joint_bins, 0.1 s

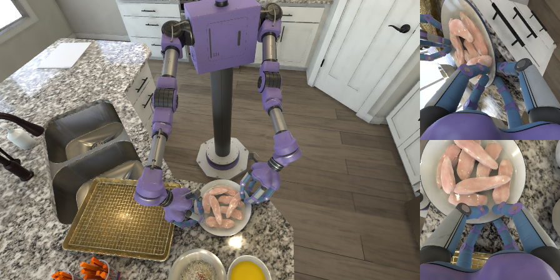R joints 67 18 21 72 -106 72, 807 -359 29, 18 50 -85, 59 -75 -31, 22, tips 0 -18 179, 20 0 179, 0 23 179, -30 0 178. L joints 57 -18 35 50 -84 2, 798 -137 31, 22 -63 -74, -78 34 -52, 25, tips 0 28 178, 17 0 179, 0 -17 179, -25 0 179. Camera 1103 -338 892, -60 12 -79, 27 96 -6

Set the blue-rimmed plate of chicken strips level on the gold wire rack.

129 128 126 127 129 127 23 128 129 128 127 128 128 128 128 128 128 128 128 129 128 126 128 129 127 27 128 128 128 127 128 128 128 129 128 128 128 128
